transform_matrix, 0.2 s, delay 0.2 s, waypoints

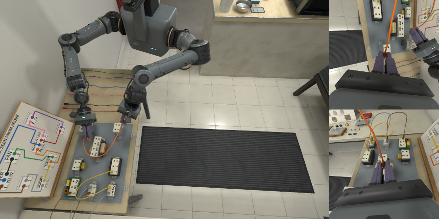R 778 -14 158, 74 42 -52, 50 -87 1, 10. L 645 149 230, 37 -31 -87, 4 -94 35, 10. Base. Camera 851 460 986, -40 -17 -90, -37 93 -1
right matrix: 0.451 0.501 0.739 0.778 0.268 -0.865 0.423 -0.014 0.851 0.007 -0.525 0.158; gripper: 0.010
left matrix: 0.928 0.037 0.370 0.645 0.162 -0.936 -0.314 0.149 0.335 0.351 -0.874 0.230; gripper: 0.010
base: 0.000 0.000 0.000

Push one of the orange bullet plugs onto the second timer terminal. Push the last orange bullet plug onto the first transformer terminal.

right matrix: 0.451 0.500 0.739 0.780 0.258 -0.866 0.428 -0.013 0.854 -0.002 -0.520 0.154; gripper: 0.000
left matrix: 0.925 0.037 0.378 0.646 0.166 -0.935 -0.314 0.149 0.341 0.353 -0.871 0.231; gripper: 0.000
